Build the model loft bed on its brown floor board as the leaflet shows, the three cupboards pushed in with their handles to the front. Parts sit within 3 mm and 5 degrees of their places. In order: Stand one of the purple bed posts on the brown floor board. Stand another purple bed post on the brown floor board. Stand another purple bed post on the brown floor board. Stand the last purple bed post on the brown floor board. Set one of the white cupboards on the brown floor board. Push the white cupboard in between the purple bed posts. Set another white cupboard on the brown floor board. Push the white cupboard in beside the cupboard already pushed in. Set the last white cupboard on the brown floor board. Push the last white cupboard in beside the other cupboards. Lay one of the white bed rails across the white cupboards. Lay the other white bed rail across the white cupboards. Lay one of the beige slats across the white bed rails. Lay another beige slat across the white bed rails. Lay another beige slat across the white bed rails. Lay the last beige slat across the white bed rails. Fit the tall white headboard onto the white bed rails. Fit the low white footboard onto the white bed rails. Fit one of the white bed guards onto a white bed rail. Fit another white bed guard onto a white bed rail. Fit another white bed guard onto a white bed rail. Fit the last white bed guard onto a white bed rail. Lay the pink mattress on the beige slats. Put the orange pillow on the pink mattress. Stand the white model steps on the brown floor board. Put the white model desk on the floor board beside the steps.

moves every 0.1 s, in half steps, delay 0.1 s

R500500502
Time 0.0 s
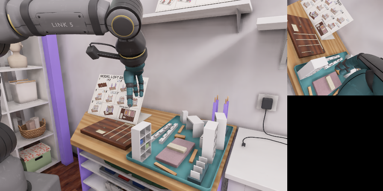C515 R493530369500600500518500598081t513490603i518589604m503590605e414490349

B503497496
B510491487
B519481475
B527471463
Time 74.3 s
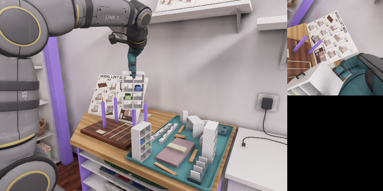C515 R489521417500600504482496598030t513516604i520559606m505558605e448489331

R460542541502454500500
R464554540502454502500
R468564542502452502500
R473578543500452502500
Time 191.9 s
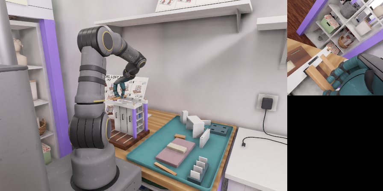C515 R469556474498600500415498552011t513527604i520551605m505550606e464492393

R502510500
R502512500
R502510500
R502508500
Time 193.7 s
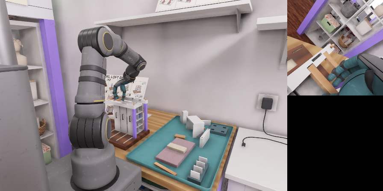C515 R469559474498600500415498552024t512521605i520558605m505558606e464492394

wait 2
R502482498500506498500
R503468495500516498500
R507462491499528496500
R508468487501538496500
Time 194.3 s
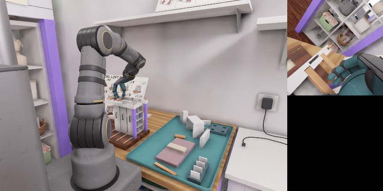C515 R469556474499600500418499557025t512521605i520558605m505558606e464492392

R510476486501544496500
R510480486501548496500
R510482486499548496500
R510482486499548496500
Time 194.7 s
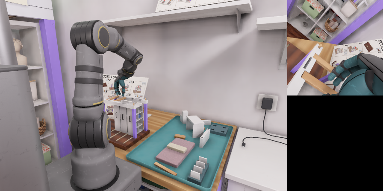C515 R471552471502600500438501578025t512521605i520558605m505558606e464489380

R510484484499548494500
R512488484499548494500
R512490484499548494500
R514490484499548496500
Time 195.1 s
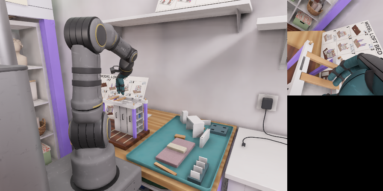C515 R472550469505600499459503591025t512521605i520558605m505558606e464488373

R514492484497548496500
R513492482497548496500
R513494482497548496500
R513494482497550496500
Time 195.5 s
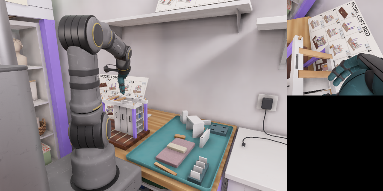C515 R474548465506600496490505599025t512521605i520558605m505558606e462488366

R515496481495550497500e495502481
R515496481495550497500
R513498482495548497500
R515498481495548495500
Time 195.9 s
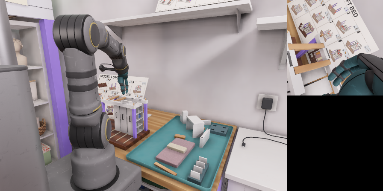C515 R476548462506599491519507598025t512521605i520558605m505558606e461489363

R515498481495548497500
R515498481495548497500
R515498481495548497500
R515500481495548497500
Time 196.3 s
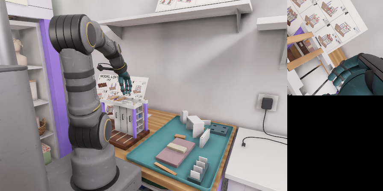C515 R479547458506599487546509588025t512521605i520558605m505558606e459489363

R517500481495550497500
R517500479496550499500
R517500479494548499500
R517500479494548499500
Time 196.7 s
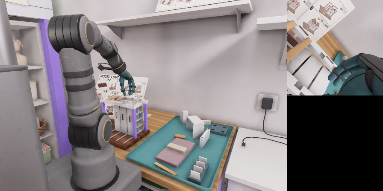C515 R481548455503599484567510573025t512521605i520558605m505558606e458489364

R515500481494548499500
R517500481496548499500
R517500479496548499500
R517500479494548499500
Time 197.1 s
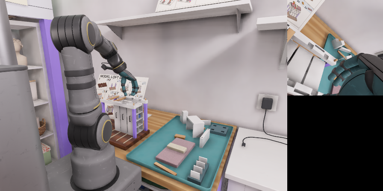C515 R484548451498598481587512548025t512521605i520558605m505558606e458488368

R517500479494548501500
R517500479494548501500
R517500479494548501500
R515500481494546501500
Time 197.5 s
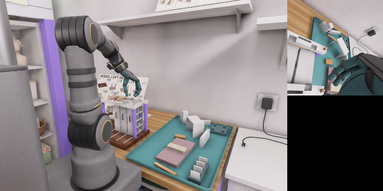C515 R486548447491597479597513521025t512521605i520558605m505558606e459488371

R512500488496532501500
hold
R504500497500506500500
hold
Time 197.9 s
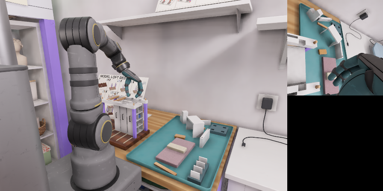C515 R487548446488597479599514507025t512521605i520558605m505558606e460488374

hold
R502498500
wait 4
R507498493498516502500
R514498486496532503500
